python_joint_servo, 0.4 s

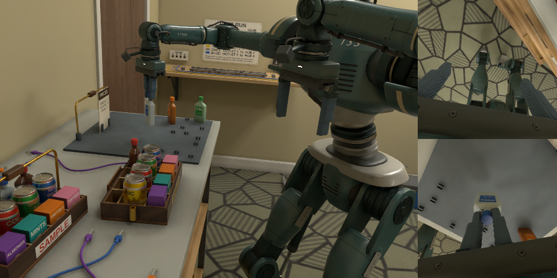R joints 76 85 -73 94 -91 93 -5, 395 -508 987, 0 0 -100, 25 -97 0, 17. L joints 107 46 -84 127 -69 97 -97, 321 145 1092, 0 0 -100, 0 -100 0, 110. Torso joints 411. Base. Camera 836 671 1304, -47 -81 -35, -87 48 6
right.servo_j([1.328, 1.480, -1.280, 1.644, -1.588, 1.626, -0.091])
right.gripper.move(0.017)
left.servo_j([1.872, 0.803, -1.466, 2.225, -1.206, 1.692, -1.685])
left.gripper.move(0.110)
torso.move(0.411)
base.move(0.000, 0.000, 0.000)

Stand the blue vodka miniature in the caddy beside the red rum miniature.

right.servo_j([1.537, 1.320, -1.254, 1.638, -1.558, 1.856, 0.165])
right.gripper.move(0.011)
left.servo_j([1.873, 0.803, -1.465, 2.223, -1.204, 1.694, -1.685])
